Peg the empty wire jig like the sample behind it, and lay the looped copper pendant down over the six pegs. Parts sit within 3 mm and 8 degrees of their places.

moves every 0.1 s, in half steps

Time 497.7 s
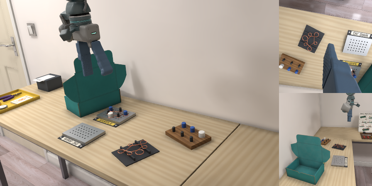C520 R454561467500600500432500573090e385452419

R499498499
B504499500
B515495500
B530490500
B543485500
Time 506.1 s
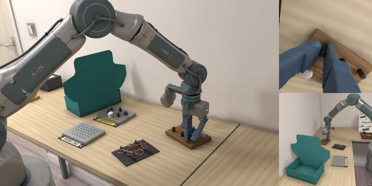C520 R533634480494600504423493563010e466513446

R497460500
R484448503
R457442511
R427448523500498500500
R404466530500492500500
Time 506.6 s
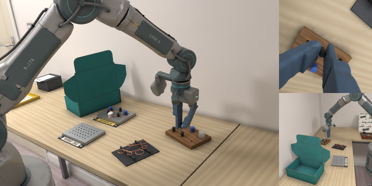C520 R523621483495600504422493562010e457504445

R392484534500490500500
R389494534500492503500
R389496533500492503500
R390498534501492502500
R389496535501492502500
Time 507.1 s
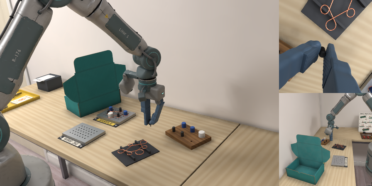C520 R494620492495600504417493555010e442492448

R387496534501494502500
R388496535501494502500
R390498534500492500500
R391498534501492502500
R389496535501494502500
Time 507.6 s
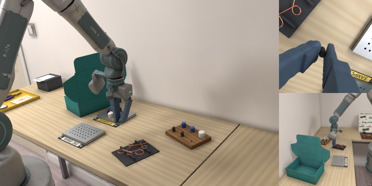C520 R468620500495600503414494550010e427486451

R389496533501494502500
R389496533501492502500
R389498533501492502500
R391496535501492502500
R395500533501492502500
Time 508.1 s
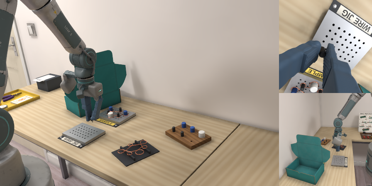C520 R436620510495600503410494544010e413482454

R401504532501492502500
R413514527501494502500
R428528522502496504500
R450534515
R475534508
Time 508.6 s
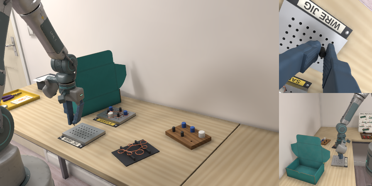C520 R417626516494600503409493540010e405484460

R490522502
R499510498
hold
hold
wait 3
R503498496
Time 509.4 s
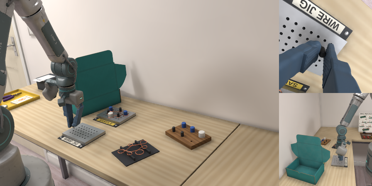C520 R417629516493600503409493540010e406485463

hold
hold
hold
R498506501
R500514504
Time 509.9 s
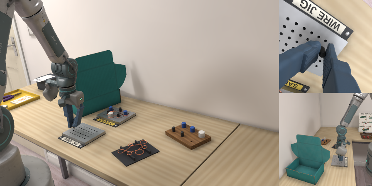C520 R417630516493600503409493540010e406486464

R500518504
R500516504
R499514503
R500512500
R499510498
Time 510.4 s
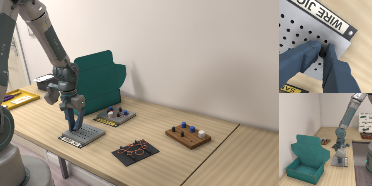C520 R417634518493600503409493540010e407489468

R499510498
R499506498
hold
hold
R498498496500500500516
hold
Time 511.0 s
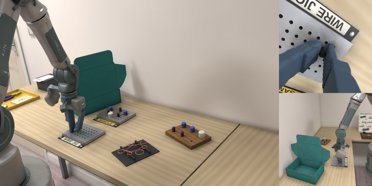C520 R417636518494600503409493540010e407489469

hold
R499498498
R499498498
hold
R497494499
R497484499
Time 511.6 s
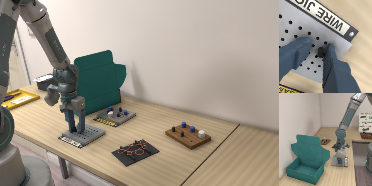C520 R417635518494600503409493541027e407489469

R501472497
R505452496
R515438495
R546440489500498500500
R581454483499496498500
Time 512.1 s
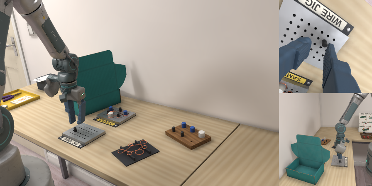C520 R421624517494600503409493540027e406484460

R603474480499494498500
R607488479499492498500
R608496476499492498500
R608498478499492498500
R609498477499494498500
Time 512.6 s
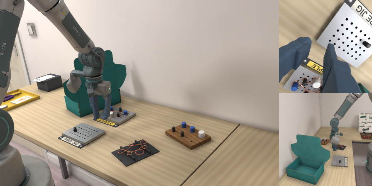C520 R449620512494600502406493534027e418485457

R610498478499494496500
R609498478499492496500
R607498478499492496500
R607498478499494498500
R607496480499494498500
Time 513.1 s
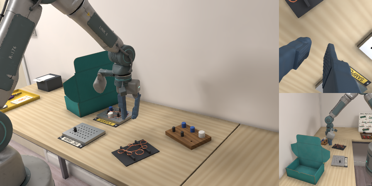C520 R477620507494600502404494528027e432491456

R608496478499494496500
R609498479499494496500
R607498480499492496500
R606498479499492498500
R606496479500494498500
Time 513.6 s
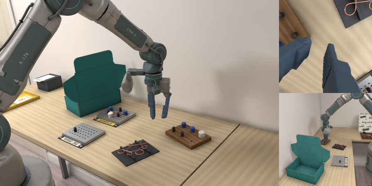C520 R506620502495600501402495521027e447500455

R606496479499494496500
R598502481499492496500
R586508483501492496500
R573522486
R557532488500498498500
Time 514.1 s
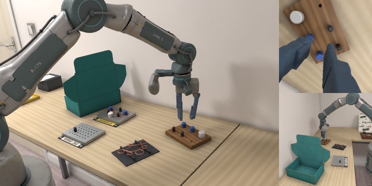C520 R531622497497600501401497516027e461512454

R533536494
R514528498
R500514500
hold
hold
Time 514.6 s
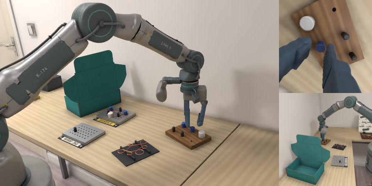C520 R536629496497600500401497515027e465518455

R498496500
R498498500
R496504501
R496512501
R496518501
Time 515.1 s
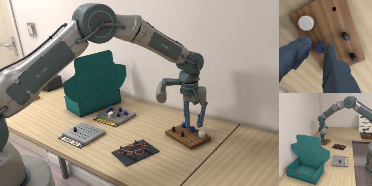C520 R536631497497600500401497515027e465519455

R498522500
R498520500
R500514500
hold
hold
